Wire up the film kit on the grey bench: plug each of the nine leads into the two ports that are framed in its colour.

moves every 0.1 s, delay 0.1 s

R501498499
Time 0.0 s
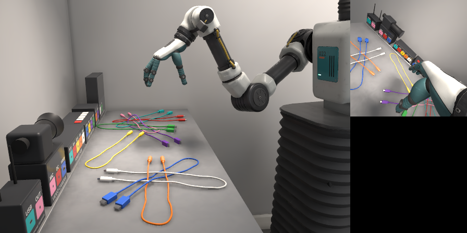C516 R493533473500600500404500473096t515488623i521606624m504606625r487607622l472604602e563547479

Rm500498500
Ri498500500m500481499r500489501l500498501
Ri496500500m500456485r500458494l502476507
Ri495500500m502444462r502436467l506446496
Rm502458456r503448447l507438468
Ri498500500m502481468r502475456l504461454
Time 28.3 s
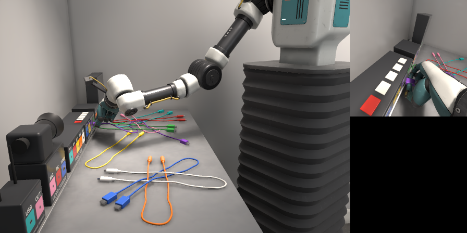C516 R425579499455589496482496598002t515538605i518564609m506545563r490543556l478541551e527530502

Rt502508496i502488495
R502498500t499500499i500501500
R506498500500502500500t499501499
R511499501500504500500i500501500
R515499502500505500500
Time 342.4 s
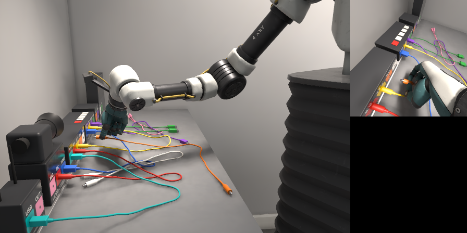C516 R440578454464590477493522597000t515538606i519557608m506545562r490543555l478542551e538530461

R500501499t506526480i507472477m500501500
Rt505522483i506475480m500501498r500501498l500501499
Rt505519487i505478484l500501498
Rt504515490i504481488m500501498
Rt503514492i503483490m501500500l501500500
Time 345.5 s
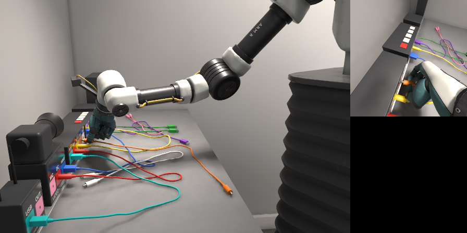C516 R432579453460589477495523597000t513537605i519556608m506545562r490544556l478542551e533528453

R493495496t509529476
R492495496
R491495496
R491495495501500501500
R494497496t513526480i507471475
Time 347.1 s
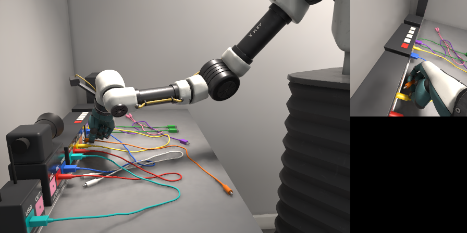C516 R434578453459589478495522597000t506540603i520553607m506545562r490544556l478542550e535529455

R528491503t519516490i503484488
R518493502t518515491i503486489
R507497500t514520487i504482485m500500501
Rt506521487r500499500
Rt502516492i504485489
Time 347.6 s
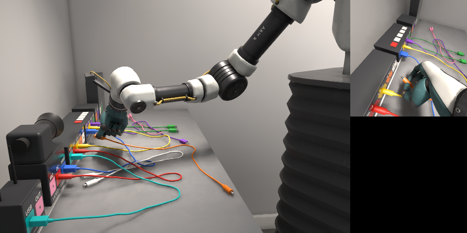C516 R441576454459589478495522597000t524536605i519555608m506546561r489544555l477543550e540530462

Rt499515493l501499501
Rm500500501r500500501
hold
hold
R503502504503496501500
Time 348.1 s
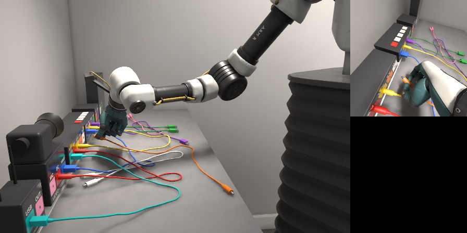C516 R441576454460589478495522597000t522535606i519555608m506546562r490543556l478542550e540530462

R507507510507491502500
R512514516511486504500
R514518519513483505500t499516492
R513518514511487504500t499517490i504483487
R509515506507492503500t499516492i504485489
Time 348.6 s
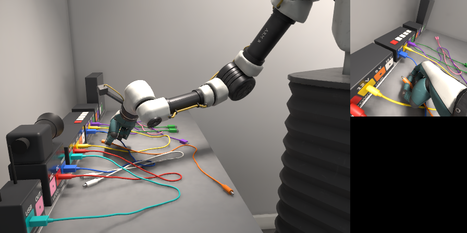C516 R446584461459590485472503596000t521535606i519555608m506546562r490543556l478542550e550532470

R505512501
R503507499t499516491i504484490m500499501
R501502498t498511494i502490493m500499503r500499502l500499501
Rt498501499i500501497m500498507r500498505l501499503
Rt498494501i499509499m500499506r500496507l501498508
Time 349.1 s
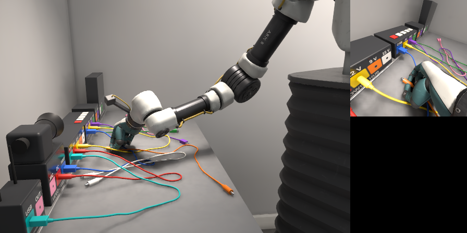C516 R447588462458590486469500595000t518535606i518557608m506544565r490542558l478541552e552533469

Rt499492502i499510500m500499508r500498507l501499505
Rt499492502i499509501r500499505
Rt500497499i500504500m500500505r500501503l500500502
Ri500500499r500500502
Rt500501499i500499500
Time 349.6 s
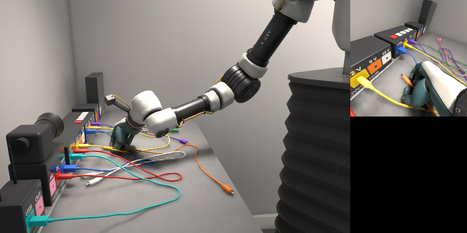C516 R447588462458590486469501595013t518527607i518567608m506543574r490540565l478540558e552533469

R501496500l500500501
R501493500500501500500
R503488500500505500500
R506484499500511501500l501499501
R513482497500520502500
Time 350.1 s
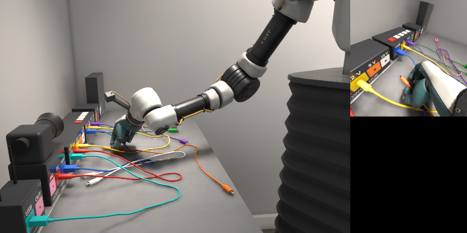C516 R449584462456589489477500597012t517528607i517566608m506543574r490540566l478539559e552533469

R520482495500527502500
R520485495500525501500
R516491495500518501500
R509496497500510500500
R503498499
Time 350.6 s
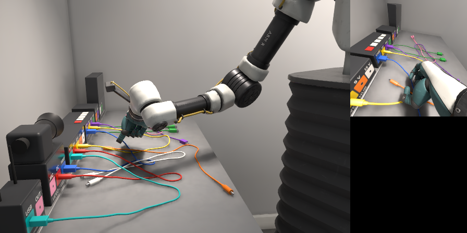C516 R457579461453588505513501599012t517528607i517566608m506543574r490540566l479539560e551536462

R501498500500501500500
hold
hold
R494502500500501500500t500499500
R486506501501503500500
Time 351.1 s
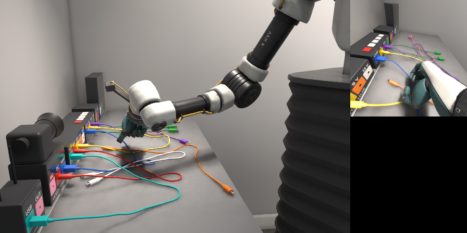C516 R456579461453588506514501599012t517528607i517566608m506543574r490540566l479539560e550536461

R477510502501505500500
R473513502501507500500
R478515501500506500500
R488516500500503500500
R496512501
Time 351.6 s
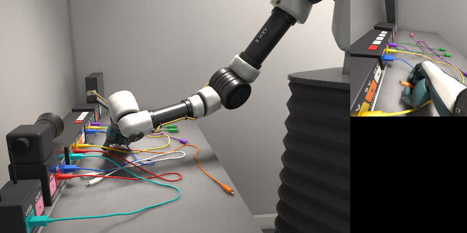C516 R445587462455588511523500597013t517527607i517566608m506543574r490540566l479539560e539534448

R500505501t500505500i500495500
R501501500
Ri501495500
Ri501495500
Rt500502500i501495500
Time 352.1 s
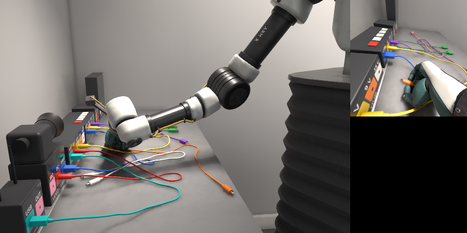C516 R444589462454588511523500597005t518532607i518560608m506543574r490540566l479539560e538533446

Ri500495500
Rt499503500i500495500
Rt500505497i501494497m500500499l500500499
Rt502519489i504482488m500500497r500501498l500500498
Rt504529479i507474477r500500497l501500497
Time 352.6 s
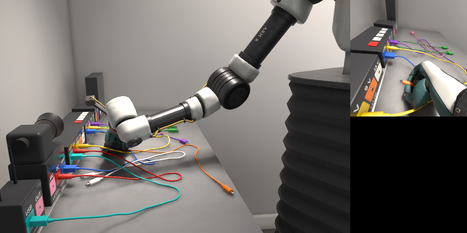C516 R444589463454588511523500597000t518534606i519556607m506543573r490540566l479539559e538533447

Rt505530478i507473476m500500497r500500497
Rm500500497r500500497l501501497
Rt505531476i508471474m500500497r500500497
R502498500t505531475m500500497r500500497l500500498
R502495500i508470473m500500497r500500497l500500498
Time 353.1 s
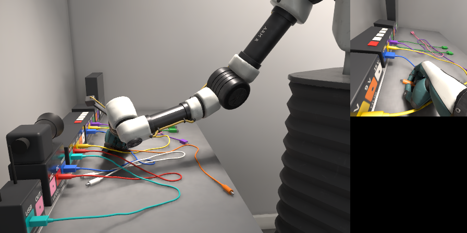C516 R444589462454588511523500597000t518536606i518557608m507544569r490540561l479540555e538533447

R501490500
R501484500t504527478i507470476m500500497r500501497l500501498
R501481499t504524482i507473480m500500497l500501498
R501481499t503520486i505476484m500500497r500501497l500501498
R501485500t502516489i504479487m500500497r500501497l500501498
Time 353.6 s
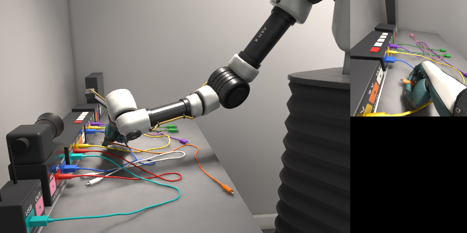C516 R444582462454588511523500597000t518537606i518557609m507544564r490541557l479541552e539533449

R501489500t502515490i504481488m500501498
hold
Ri503482489m500502500r499502500l500501500
hold
hold
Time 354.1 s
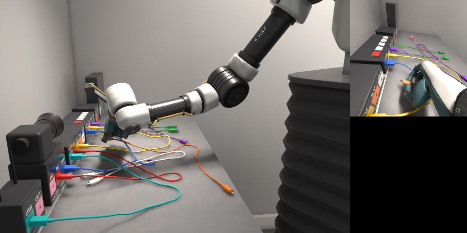C516 R444580463454588511523500597000t518535607i519556609m507545562r490543556l478542551e539533450

R498497495497496500500
R494496491493491499500
R489495487488485497500
R486495484485482496500
R485495485488484496500t503519488i504482487m500499500
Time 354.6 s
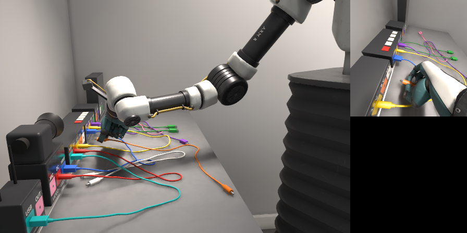C516 R440579456458590488505515599000t517535607i519556609m507546562r490543556l478542551e538531456

R486496489492489497500t503522485i504479484
R489498494496495499500
R493499498t503518489i504482488m500500499
Ri504483489
R501498500500500500500t503517489
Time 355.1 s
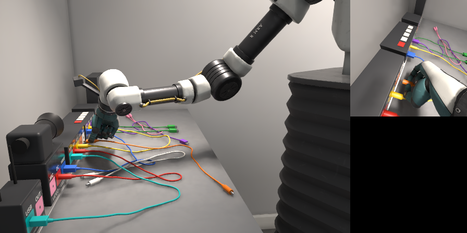C516 R434579453462590478495522597000t518535607i518556609m507545562r490543556l478542551e534529455

Rm500500501
hold
hold
R499498500500498500500
R497498501500497499500
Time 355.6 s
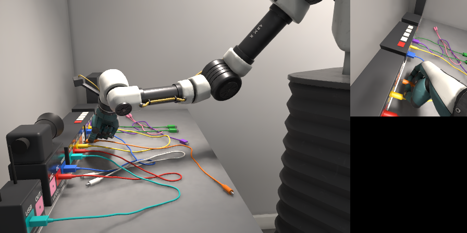C516 R434579453462590477494522597000t518535607i518556609m507545563r490543556l478542551e534529455

R496497501
R497497500
R497498500
R497498499
R497498500t502519488i504482488
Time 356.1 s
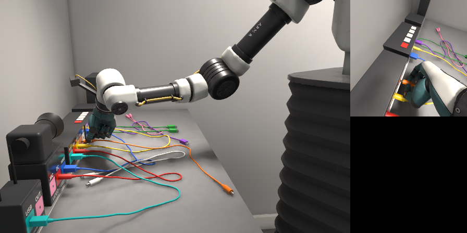C516 R432579453464590476493523597000t518535607i518556609m507545563r490543556l478542551e532528454

R497498500t503522485i505479484
R497498499t504525482i506476481
R498498499t505528479i506474478
Rt506530476i507472475
Rt507532473i508470472
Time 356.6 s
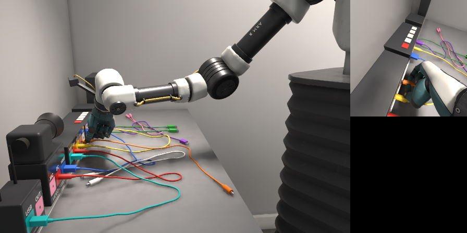C516 R432579453464590476493523597000t516536606i519556609m507545563r490543556l478542551e532527453

hold
Ri508470471
R499498499501499500500
R497498499
R495498499500500500500
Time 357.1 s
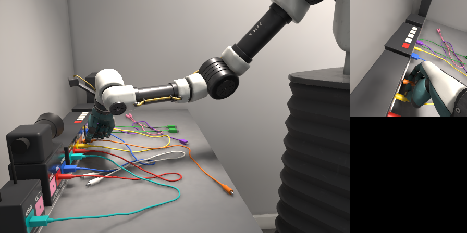C516 R431579453464590477492522597000t516537606i518558609m507545563r490543556l478542551e531527452

R494497498
R493497497
R492497497500501501500
R491496497t508529475
R491496498
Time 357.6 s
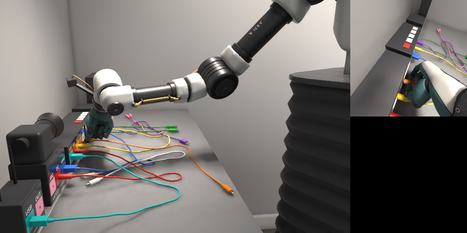C516 R431579453464590477493522597000t515538605i518558608m507545563r490543556l478542551e530527450

hold
hold
hold
R492496497
R491496496
R489496496
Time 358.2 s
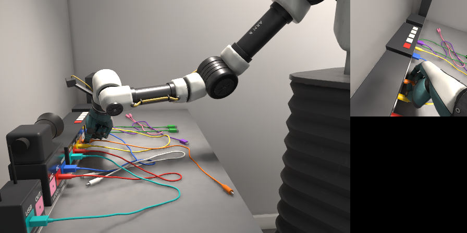C516 R430579452463590477493522597000t515539605i518559608m507545563r490543556l478542551e529526449

R490496496
hold
hold
R496496498t506523483i506473481
R500497499500500500500t502509495i502489495
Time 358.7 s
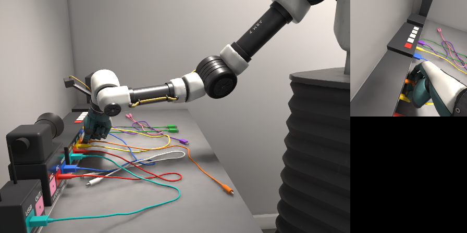C516 R429579452463590477493522597000t514539605i518558608m507545563r490543556l478542551e529526449

R500498500t500499500i500501500
R500498499t500497500i500503500
R500496498500500500500t500496500i499506500
R502493499t501497500i499502500m500499503r500499502l500499501
R506486501t501493500i499506499m500499505r500498504l500498503
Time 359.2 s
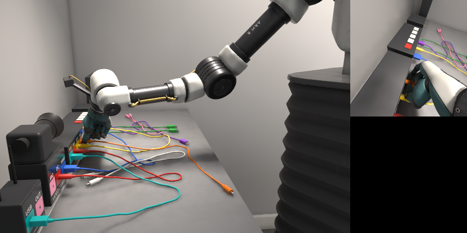C516 R429578452463590477494522597005t514534605i518563608m507545563r490543556l478542551e529526450

R510480507501500500500t502494501i500503500m500500506r500499503l500499503
R514475519502499499500t502495501m500500506r500499506l501498505
R518475532504499498500t502498501m500500506l501500503
R521481546506498496500r500499505l501500503
R522488557507498496500m500500503l500500502
